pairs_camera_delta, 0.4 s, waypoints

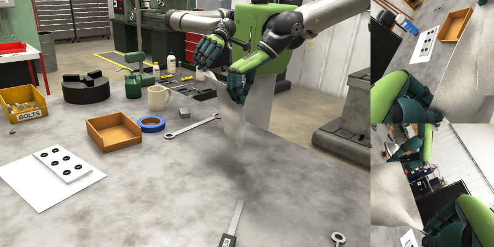R 62 -187 956, -53 85 -5, -1 -6 -100, 0, tips 15 38 126, 21 52 126, 3 49 127, -12 47 122, -27 49 109. L 153 -72 807, -2 94 33, 100 1 3, 0, tips 15 -40 126, 22 -53 126, 4 -52 126, -13 -47 121, -28 -49 110. Camera 1398, 1 -90 -43

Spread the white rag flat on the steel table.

R: position x=+17 y=+31 z=+0 rotation rx=+1.9 ry=+1.1 rz=-1.2 thumb thumb_x=+1 thumb_y=+17 thumb_z=-6 index index_x=-1 index_y=-8 index_z=-3 middle middle_x=+1 middle_y=-5 middle_z=-2 ring ring_x=+0 ring_y=+0 ring_z=+0 little little_x=+0 little_y=+1 little_z=+0 | L: position x=+26 y=-1 z=-14 rotation rx=-3.5 ry=-1.9 rz=-2.3 thumb thumb_x=+1 thumb_y=-17 thumb_z=-6 index index_x=-2 index_y=+11 index_z=-4 middle middle_x=+1 middle_y=+5 middle_z=-3 ring ring_x=+0 ring_y=+0 ring_z=+0 little little_x=+0 little_y=+0 little_z=+0
